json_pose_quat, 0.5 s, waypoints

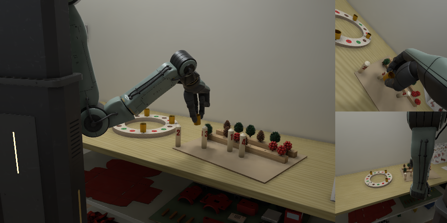R 393 -341 157, 9 -11 -99, 98 -13 11, 20, tips 20 36 149, 31 75 150, 9 75 150, -13 51 68. Base. Camera -813 -559 506, 93 26 -26, 27 -96 1
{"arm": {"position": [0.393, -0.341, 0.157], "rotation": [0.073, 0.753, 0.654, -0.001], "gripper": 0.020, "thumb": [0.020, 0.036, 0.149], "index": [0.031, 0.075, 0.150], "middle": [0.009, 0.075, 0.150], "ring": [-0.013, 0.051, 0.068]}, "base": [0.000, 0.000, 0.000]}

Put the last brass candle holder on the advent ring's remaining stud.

{"arm": {"position": [0.440, -0.253, 0.159], "rotation": [0.071, 0.619, 0.783, 0.004], "gripper": 0.005, "thumb": [0.021, 0.051, 0.145], "index": [0.029, 0.069, 0.148], "middle": [0.008, 0.067, 0.147], "ring": [-0.013, 0.051, 0.067]}}
